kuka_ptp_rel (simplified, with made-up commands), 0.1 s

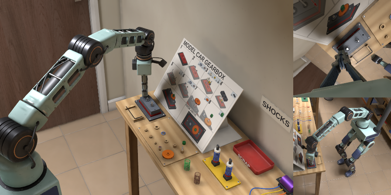R joints -14 63 3 50 -3 67 -122, 680 172 55, 0 0 -100, -66 -75 0, 0. Torso joints 361. Base. Camera -190 -873 1104, 50 60 -62, 76 -65 -1

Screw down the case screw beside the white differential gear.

PTP_REL {A1 0.93, A2 0.03, A3 2.05, A4 0.22, A5 -2.00, A6 -0.11, A7 -9.78}
